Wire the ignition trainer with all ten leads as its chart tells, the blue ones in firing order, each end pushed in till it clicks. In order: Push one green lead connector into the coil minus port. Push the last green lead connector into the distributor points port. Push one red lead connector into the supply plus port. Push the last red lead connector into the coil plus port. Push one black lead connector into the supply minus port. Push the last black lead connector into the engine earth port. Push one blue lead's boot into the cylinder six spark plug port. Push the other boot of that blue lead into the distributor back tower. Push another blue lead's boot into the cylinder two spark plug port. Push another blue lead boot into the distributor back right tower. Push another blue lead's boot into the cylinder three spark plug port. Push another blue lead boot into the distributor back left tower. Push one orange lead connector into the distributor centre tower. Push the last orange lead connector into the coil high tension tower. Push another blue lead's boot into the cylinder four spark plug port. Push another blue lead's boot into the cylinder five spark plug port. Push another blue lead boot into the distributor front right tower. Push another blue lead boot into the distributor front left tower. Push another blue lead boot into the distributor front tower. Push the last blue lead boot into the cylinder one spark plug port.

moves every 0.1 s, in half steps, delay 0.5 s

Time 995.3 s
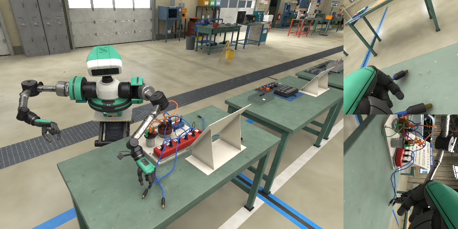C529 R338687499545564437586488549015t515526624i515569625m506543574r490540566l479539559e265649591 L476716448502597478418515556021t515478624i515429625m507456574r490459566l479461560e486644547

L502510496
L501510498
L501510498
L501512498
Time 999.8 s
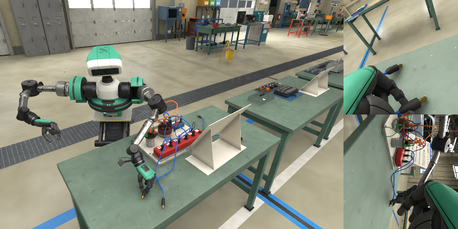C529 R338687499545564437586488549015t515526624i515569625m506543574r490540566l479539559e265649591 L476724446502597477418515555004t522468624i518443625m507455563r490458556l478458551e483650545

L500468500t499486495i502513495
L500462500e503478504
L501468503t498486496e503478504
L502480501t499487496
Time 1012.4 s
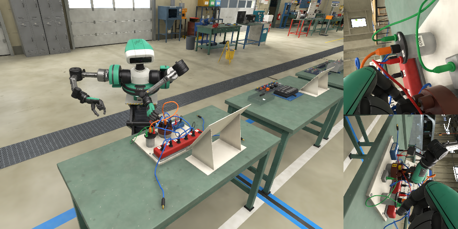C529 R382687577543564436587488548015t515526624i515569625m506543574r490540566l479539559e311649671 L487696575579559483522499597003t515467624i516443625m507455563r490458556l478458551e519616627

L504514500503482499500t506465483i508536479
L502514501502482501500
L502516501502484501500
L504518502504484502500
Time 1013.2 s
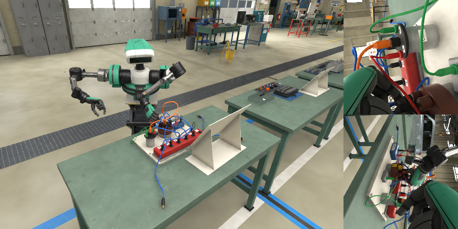C529 R382687577543564436587488548015t515526624i515569625m506543574r490540566l479539559e311649671 L486697575581559499501500600003t513466623i516442625m507455563r490457556l478459551e513619623

L505524504504496502500
L505524504
L506526505
hold
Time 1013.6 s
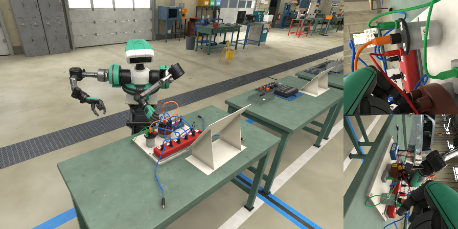C529 R382687577543564436587488548015t515526624i515569625m506543574r490540566l479539559e311649671 L486697575581558508490500599002t512466623i516442625m507455562r490457556l478459551e511622621

hold
hold
hold
L506524505503494504500e499504497
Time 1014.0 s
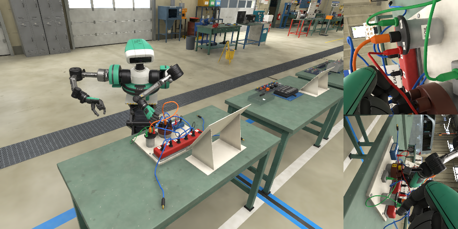C529 R382687577543564436587488548015t515526624i515569625m506543574r490540566l479539559e311649671 L486698574580558511486501599002t510466623i516442625m507455562r490457556l478459551e510622620

L508524506497488505500
L508522506496486505500
L509520504496486505500
L508518506497486505500
L508518506498488504500
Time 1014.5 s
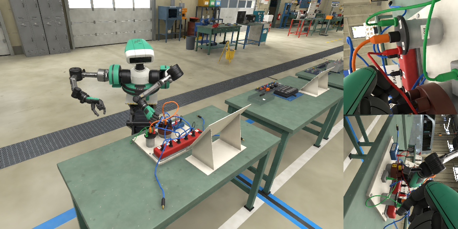C529 R382687577543564436587488548015t515526624i515569625m506543574r490540566l479539559e311649671 L486698575580559511486501599002t509465623i516442625m507455562r490457556l478459551e509622620

L508518506501492503500
hold
hold
L508508506t510469486i507533482m500500501r500500501l500500501
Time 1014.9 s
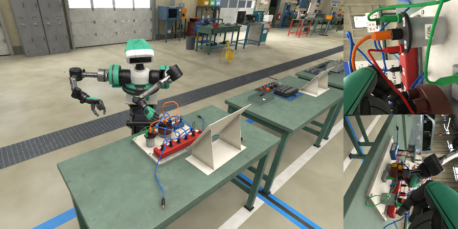C529 R382687577543564436587488548015t515526624i515569625m506543574r490540566l479539559e311649671 L486699575577562515476506597002t509466623i516442625m507455562r490457556l478459551e509623619

L508498506t509481494i504520492m500500504r500501502
L504490506t507501500i500498499m499501509r500501505l501502505
L497484505t505509501i498489500m499500506r500502505l501502508
L492478503t503510501i495489499m500500506r500501504
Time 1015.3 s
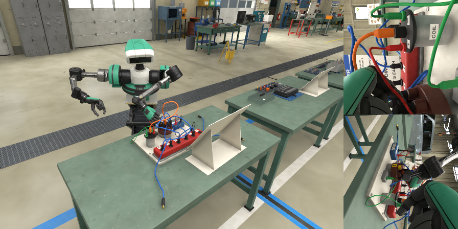C529 R382687577543564436587488548015t515526624i515569625m506543574r490540566l479539559e311649671 L486699575576563517472508596002t508465623i516442625m507455562r490457556l478459551e508624619

L487472499t501509501i496490500m500500502
L482468496t500503500i498497500m500500502r500500502
L478464494i499501500m500500502r500500502e484482506
L477460493t499499500r500500502e481480507
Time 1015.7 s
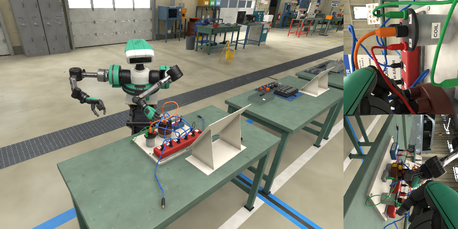C529 R382687577543564436587488548015t515526624i515569625m506543574r490540566l479539559e311649670 L487697575576563518472507596004t514467623i519440626m506456569r490458559l479460554e509623620

L476456495501502503500i501502500r500500502e488482507
L468442492501504512500m500500501e502476514
L461426488502506519500r500501501
L459418488505508522500r500501501
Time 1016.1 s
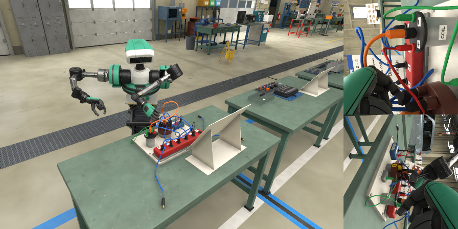C529 R382687577543564436587489548015t515526624i515569625m506543574r490540566l479539559e311649671 L484691575575563518472506596018t516476624i514430625m506456572r490459563l479461559e507620621

L459420488504508520500
L466428488504506515500
L469440490502504510500
L479456492e485484508
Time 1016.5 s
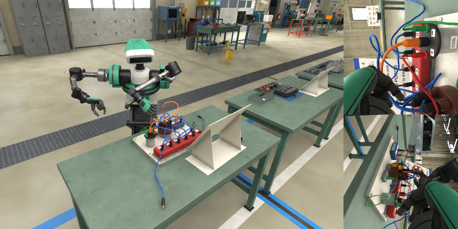C529 R382687577543564436587488548015t515526624i515569625m506543574r490540566l479539559e311649671 L477680573572567517473504596017t515475624i515432625m506456574r490459565l479461559e507615624

L486470496499500502500
L492484498
hold
hold
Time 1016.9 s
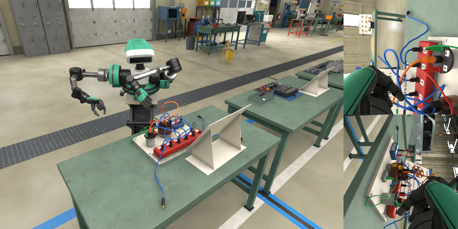C529 R382687577543564436587489548015t515526624i515569625m506543574r490540566l479539559e311649671 L469666571564575516478499597016t515475624i515432625m506456574r490460566l479461559e507612626

hold
hold
L502500501
B502499500
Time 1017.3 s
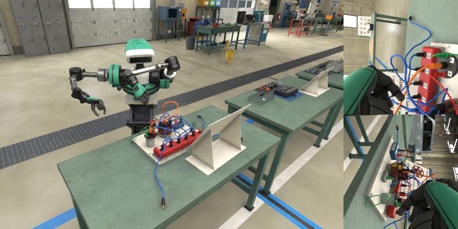C529 R382687577543564436587488548015t515526624i515569625m506543574r490540566l479539559e311649671 L466658569563577515478498598016t515475624i515432625m506456574r490460566l479461559e504610627

B505496499
B509493498
B513490498
B517488498
B520485497
B523483496
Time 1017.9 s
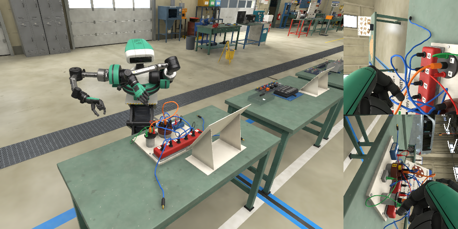C529 R382687577543564436587489548015t515526624i515569625m506543574r490540566l479539559e311649670 L466658569563577515478498598016t515475624i515432625m506456574r490460566l479461559e504610626

B526480496
B530478495
B533476495
B535474495
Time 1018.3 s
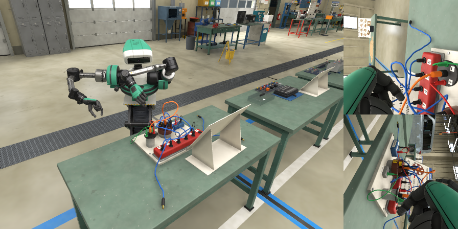C529 R377687571543564436588489547015t515526624i515569625m506543574r490540566l479539559e306649664 L461658562563577515479498598016t515475624i515432625m506456574r490460566l479461559e498610618

B536472494
B538471494
B540470494
B542469494
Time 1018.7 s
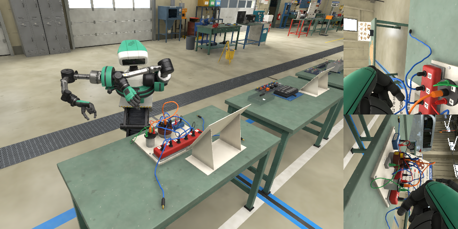C529 R367687559542564435588489546015t515526624i515569625m506543574r490540566l479539559e297649652 L451658550563577514480498598016t515475624i515432625m506456574r490460566l479461559e489610604

B542468493
B543468493
B543468493
B542468493
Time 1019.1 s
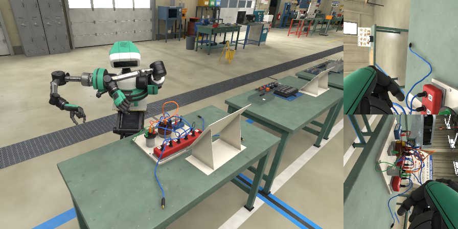C529 R353687544541564435589489544015t515526624i515569625m506543574r490540566l479539559e284649638 L437658533563577513482498598016t515475624i515432625m506456574r490460566l479461559e476610586

B541468494
B541469494
B540470494
B539472494
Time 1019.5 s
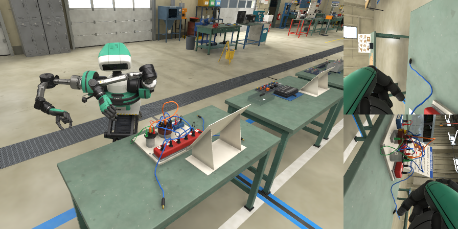C529 R338687526539564434590488543015t515526624i515569625m506543574r490540566l479539559e271649622 L421659514563576512484498599016t515475624i515432625m506456574r490460566l479461559e461610567

B537473494
B534474494
B531476495
B529479496
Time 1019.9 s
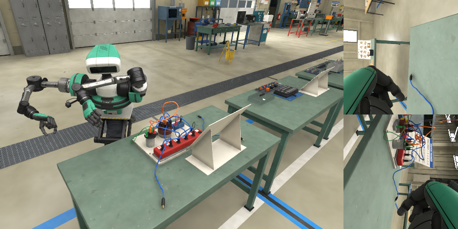C529 R322687510538564433591488541015t515526624i515569625m506543574r490540566l479539559e257649607 L405658496564576510486498599016t515475624i516432625m506456574r490460566l479461559e446610548

B526481496
B523483496
B519485497
B516488498
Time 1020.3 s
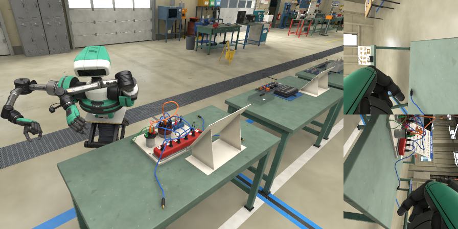C529 R308687496537564433591488539015t515526624i515569625m506543574r490540566l479539559e245649595 L391659480564576509488498599016t515475624i515432625m506456574r490460566l479461559e433610532

B512491498
B508494498
B504497499
hold
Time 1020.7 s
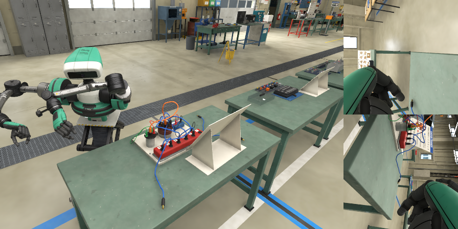C529 R298687486536564432592488538015t515526624i515569625m506543574r490540566l479539559e237649586 L381659470564576509489498599016t515475624i516432625m506456574r490460566l479461559e424610522

hold
hold
hold
hold
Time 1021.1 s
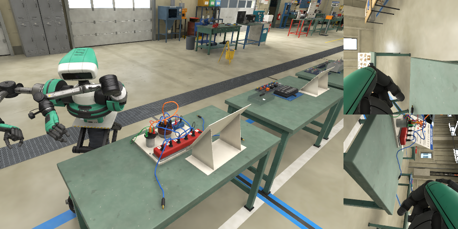C529 R294687482536564432592488538015t515526624i515569625m506543574r490540566l479539559e234649583 L376659465564576508489498599016t515475624i515432625m506456574r490460566l479461559e421610518

L522506495t500503500i499497500e517494506
L549514490e533486514
L575520482497496501500e551492513
L591524476495494502500i500499500e567502512
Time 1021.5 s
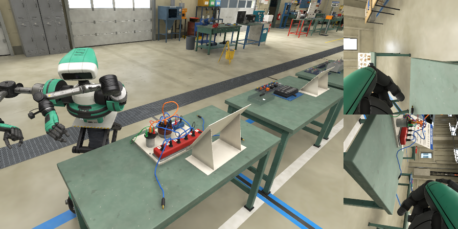C529 R294687482536564432592489538015t515526624i515569625m506543574r490540566l479539559e234649583 L376658465564577508489498599016t515475624i515432625m506456574r490460566l479461559e421610518

L599528474493490506500e575510511
L598528475489486508500e574514513
L598528475487482509500e573524510
L598528475485478508500e568530510
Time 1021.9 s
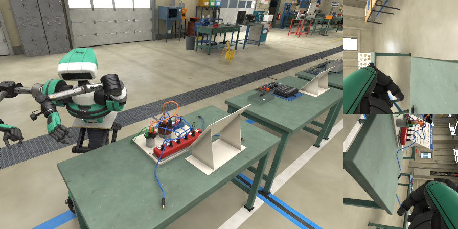C529 R294687482536564432592488538015t515526624i515569625m506543574r490540566l479539559e234649583 L383661464564576508489498599020t515478624i515429625m506456574r490460566l479461559e427608520

L598530475485476508500e562528514
L595530476484476510500e557528516
L593528477481474511500e553526518
L592528479479472512500e547526518
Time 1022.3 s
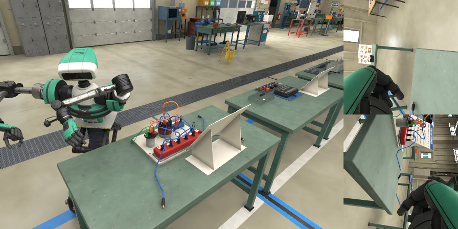C529 R294687482536564432592488538015t515526624i515569625m506543574r490540566l479539559e234649583 L404667459560580509481504598021t515478624i515429625m506456574r490460566l479461559e443611522

L590528478479470512500e543528516
L587530479479470512500e545542512
L585530478478468514500e546554511
L585530480478468514500e541550512
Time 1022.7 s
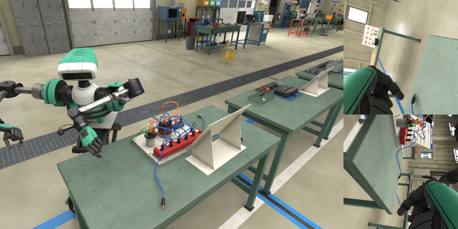C529 R294687482536564432592488538015t515526624i515569625m506543574r490540566l479539559e234649583 L424674454552585509463513592021t515478624i515429625m506456574r490460566l479461559e456618526

L582530481478466514500e530536512
L579532482476466513500e527536513
L577532483475466515500e524542509
L577534483477466516500
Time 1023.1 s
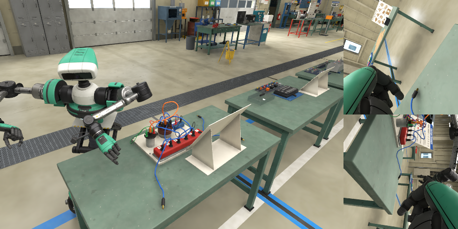C529 R294687482536564432592488538015t515526624i515569625m506543574r490540566l479539559e234649583 L443681449542591506443521579021t515478624i515429625m506456574r490460566l479461559e466626529

L575534482477466516500
L572536483476466513500
L571540485476466513500
L571542485477466516500
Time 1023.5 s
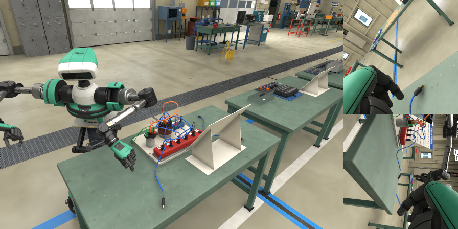C529 R294687482536564432592489538015t515526624i515569625m506543574r490540566l479539559e234649583 L460688445531595499423526558021t515478624i515429625m506456574r490460566l479461559e472635531

L575548482478470514500e502520496
L573554481482476509500e495516491
L563554483491488505500
L552550484
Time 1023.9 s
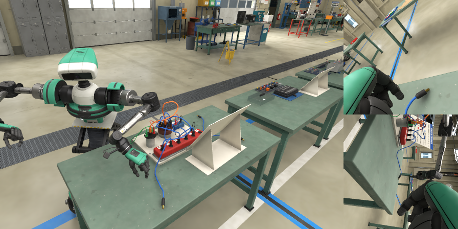C529 R294687482536564432592489538015t515526624i515569625m506543574r490540566l479539559e234649583 L476696441522597489408524532021t515478624i515429625m506456574r490460566l479461559e474641532

L536544490498500499500
L519530491
L507514494
hold
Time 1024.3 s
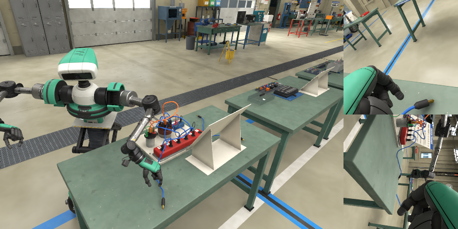C529 R294687482536564432592489538015t515526624i515569625m506543574r490540566l479539559e234649583 L491706437516596479402518510021t515478624i515429625m506456574r490460566l479461559e474645531

L499498502500500500500
hold
hold
L500504500
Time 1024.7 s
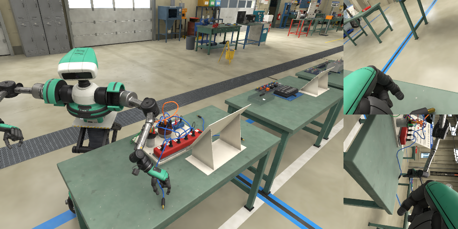C529 R294687482536564432592488538015t515526624i515569625m506543574r490540566l479539559e234649583 L498715435516596478402518509021t515478624i515429625m506456574r490460566l479461559e473649529

L500508500
L500512500
L499512502
L497512501
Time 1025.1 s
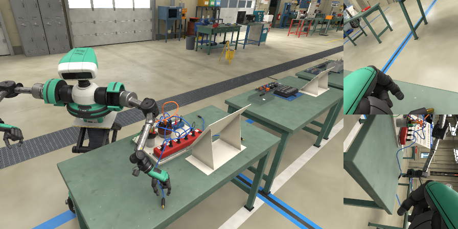C529 R294687482536564432592489538015t515526624i515569625m506543574r490540566l479539559e234649583 L498715435516596478402518509021t515478624i515429625m506456574r490460566l479461559e473649529

L497510501
L500510500
L500510500
L500512500
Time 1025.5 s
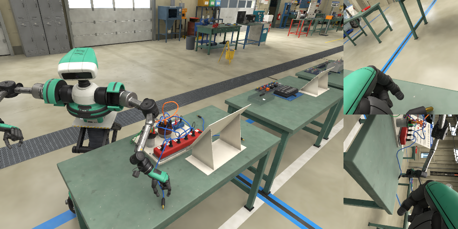C529 R294687482536564432592488538015t515526624i515569625m506543574r490540566l479539559e234649583 L498717435516596478402518509021t515478624i515429625m506456574r490460566l479461559e472649529

L501512498
L501510498
L501510498
L501510498
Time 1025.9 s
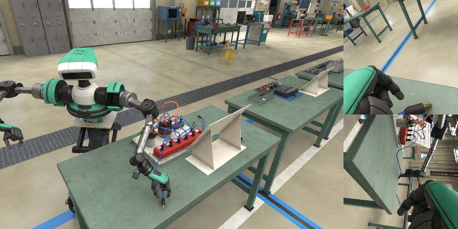C529 R294687482536564432592488538015t515526624i515569625m506543574r490540566l479539559e234649583 L498719435516596478402518509021t515478624i515429625m506456574r490460566l479461559e472650528

L502510496
L504510497
L503510499
hold
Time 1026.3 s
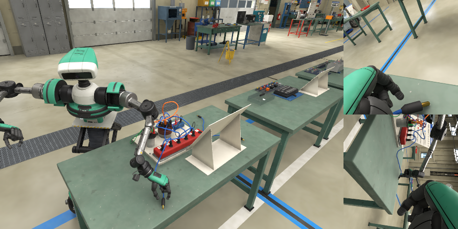C529 R294687482536564432592488538015t515526624i515569625m506543574r490540566l479539559e234649583 L498722434516596478402518509021t515478624i515429625m506456574r490460566l479461559e471652527

hold
Lt500499500
Lt500495500i500505500
L500500500
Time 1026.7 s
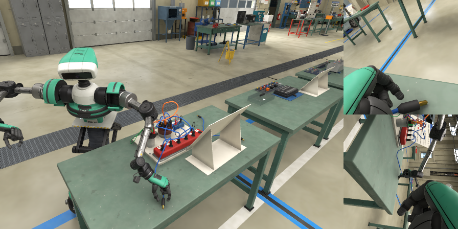C529 R294687482536564432592488538015t515526624i515569625m506543574r490540566l479539559e234649583 L499724434516596478402518509021t515478624i515429625m506456574r490460566l479461559e471653526

Lt500495500i500505500
Lt500496500i500505500
Lt500496500i500505500
Lt500496500i500505500
Lt500496500i500505500
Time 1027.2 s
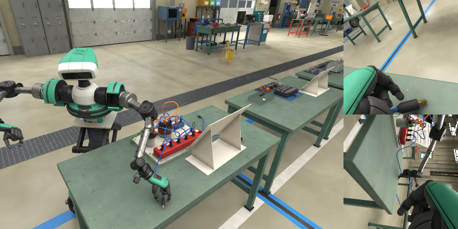C529 R294687482536564432592488538015t515526624i515569625m506543574r490540566l479539559e234649583 L499724434516596478402519509016t515474624i515432625m506456574r490460566l479461559e471653526

Lt500496500i501505500
Lt500496500i501506500
Lt501495499i501506498
Lt501487496i502513495m500500497r500500498l500500498
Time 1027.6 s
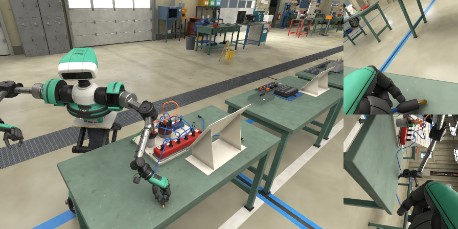C529 R294687482536564432592488538015t515526624i515569625m506543574r490540566l479539559e234649583 L499724434516596478402519509008t515470624i515438626m506456574r490460566l479461559e470653526

Lt502480492i503520491r500500497
Lt502479492m500500497l501500497
Lt503478492i504520492m500500497r500500497
Lt502485495i502514495m500500497r500500497l501499498
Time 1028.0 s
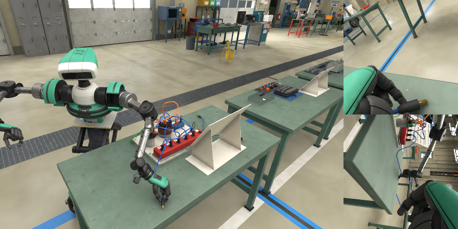C529 R294687482536564432592488538015t515526624i515569625m506543574r490540566l479539559e234649583 L499724434516596478402519509005t515468625i516441626m506456574r490460566l479461559e470653526

Lt502491497i501509497m500500497l500500498
Lm500500497r500500497l500500498
Lm500500497l500500498
Li501508497m500500497r500499497l500499498
